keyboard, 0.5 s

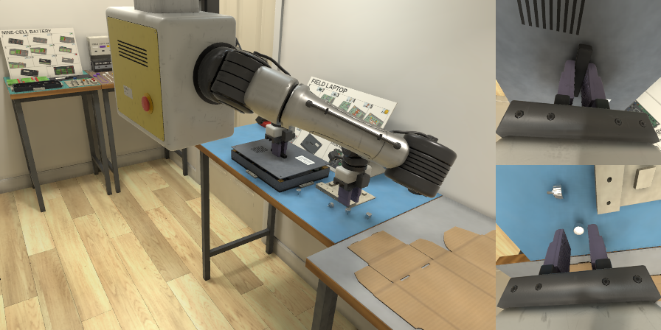R 314 570 972, 0 100 0, 83 0 55, 27. L 130 558 1267, 0 100 0, 83 0 55, 14. Base. Camera 624, 1 44 90, 100 -3 0

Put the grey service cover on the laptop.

L> f13 x14
